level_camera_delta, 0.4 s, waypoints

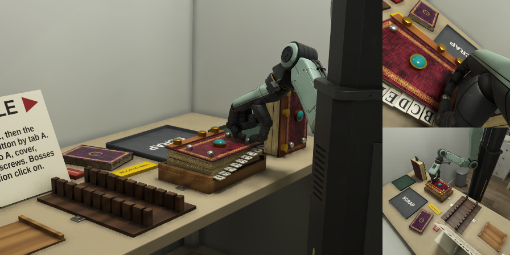R 152 456 1582, -1 100 1, -78 -1 63, 4, tips 23 38 128, 25 68 129, 8 54 76, -13 52 68. Base. Camera 535, 0 26 97, 100 -1 0

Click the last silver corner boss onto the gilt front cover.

R501499499500500499496t501514495i502489496m500500500r500499500 B500500500
